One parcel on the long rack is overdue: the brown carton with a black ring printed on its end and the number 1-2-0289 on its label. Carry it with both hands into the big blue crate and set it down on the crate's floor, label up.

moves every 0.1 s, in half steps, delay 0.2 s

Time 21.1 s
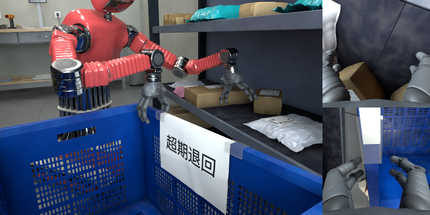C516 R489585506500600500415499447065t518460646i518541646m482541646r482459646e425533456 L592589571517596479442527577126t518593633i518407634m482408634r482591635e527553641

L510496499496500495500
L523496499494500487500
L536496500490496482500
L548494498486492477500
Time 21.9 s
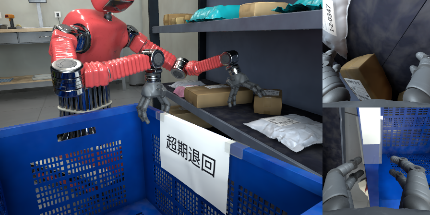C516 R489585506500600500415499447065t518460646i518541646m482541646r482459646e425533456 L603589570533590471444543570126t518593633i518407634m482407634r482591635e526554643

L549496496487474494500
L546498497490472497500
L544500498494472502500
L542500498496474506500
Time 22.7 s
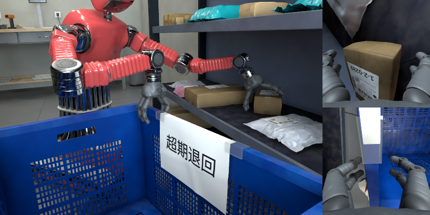C516 R489585506500600499415499447065t518460646i518541646m482541646r482459646e425533456 L626590569546586477423551538126t518593633i518407634m482407634r482591635e530546629

L508502499505496509500
L504498501504498505500
L501500504503498503500
hold
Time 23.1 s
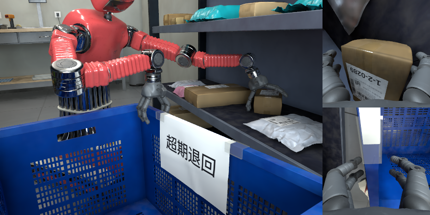C516 R489585506500600499415499447065t518460646i518541646m482541646r482459646e425533456 L629592569540590482417544535126t518593633i518407634m482407634r482591635e532534618

L498496501501500502500
hold
hold
hold
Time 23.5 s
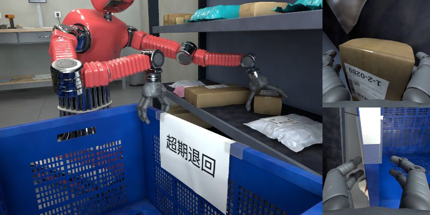C516 R489585506500600500415499447065t518460646i518541646m482541646r482459646e425533456 L629592570539591483416542535126t518593633i518407634m482407634r482591635e533530616

L494498502503500501500
L489500504503500503500
L484500503501500504500
L483500506501502502500
L479500505501508502500
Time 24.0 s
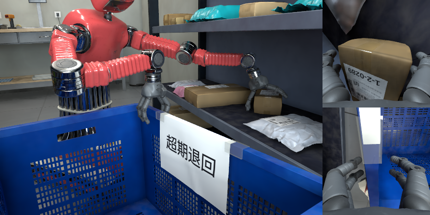C516 R489585506500600500415499447065t518460646i518541646m482541646r482459646e425533456 L628593570538591484416541536126t518593633i518407634m482407634r482591635e532530615

L476500504501512502500
L472500503501516502500
L468500505501520502500
L464500506501522502500
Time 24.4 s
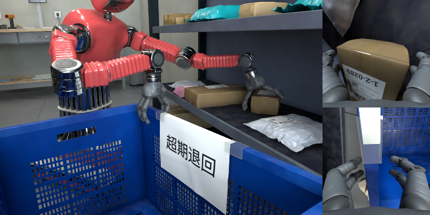C516 R489585506500600500415499447065t518460646i518541646m482541646r482459646e425533456 L624593570536592483417539540126t518593633i518406634m482407634r482591635e532538622

L460500507501524502500i500501501
L461500509501526502500m500501501
L461500509501526502500
L462500511501526502500i500502501
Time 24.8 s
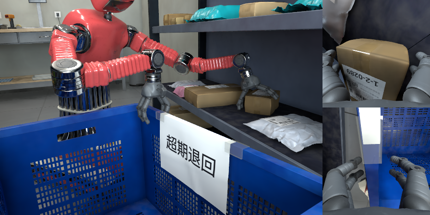C516 R489585506500600500415499447065t518460646i518541646m482541646r482459646e425533456 L618593571533592479423539551126t518593633i518406634m482406634r482591635e530546630

L464498512499524503500
L467498514499522503500
L470498512500520500500i500502501m500502501
L478498510500516500500
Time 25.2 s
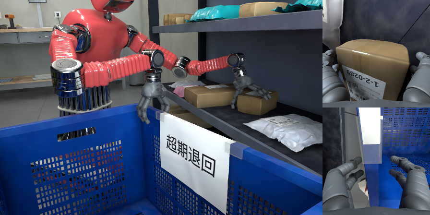C516 R489585506500600500415499447065t518460646i518541646m482541646r482459646e425533456 L609593573528592474434539564126t518593633i518406633m482406633r482591635e527552638

L484498508500512500500m500502501
hold
L496498501i500501501m500502501
hold
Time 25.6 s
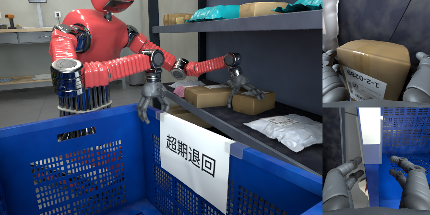C516 R489585506500600500415499447065t518460646i518541646m482541646r482459646e425533456 L604593576524592469443539573126t518593633i518407634m482407634r482591635e526555643

hold
R503498503t500503500i500496500m500496500r500504500 L497494497508500497500m500501501
R506498504t500507500i500493500m500493500r500507500 L493490492514498491500
R503498503t500510500i500490500m500490500r500510500 L489484487521496487500
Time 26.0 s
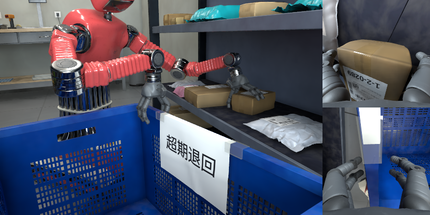C516 R489585506500600500415499447065t518460646i518541646m482541646r482459646e425533456 L603593576524592470444539573126t518593633i518407634m482408634r482591635e526555643

Rt500503500i500495500m500495500r500505500 L487480486526494483500i500499500m500499500
Rt500508499i500488498m500488498r500512498 L486476484529492479500i500499499m500499499
Rt500501500i500499500m500499500r500501500 L487474486529492479500m500499499e507488477
Rt500502500i500497500m500497500r500503500 L487474486529492479500
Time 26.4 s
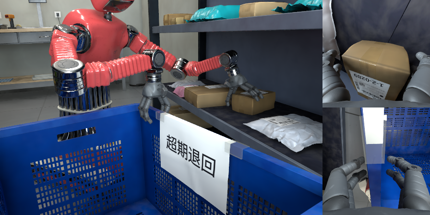C516 R490585507500600500415499447049t518468646i518533646m482533646r482467646e426533457 L601591574533593483445533577126t518593633i518408635m482408635r482591635e526555641

Ri500502501m500502501r500498501 L488476489529492479500
L489484491530492481500
L494488494530492481500t500500501i500502502m500502502r500499502
L497496497530492481500t500496503i500506504m500506504r500496504
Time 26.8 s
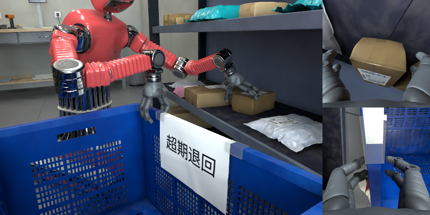C516 R490585507500600500415499447044t518470646i518530646m482530646r482470646e426533457 L599586571549587509445523580126t518593633i518407634m482407634r482591635e527552635

L499502496529494479500t500496504i500505504m500505504r500495504
L500506500529496479500t500495504i500505503m500505503r500494504
L502510499529496479500t500496504i500504503m500504503
L504514501529496479500t500498501i500503502m500503502r500496502
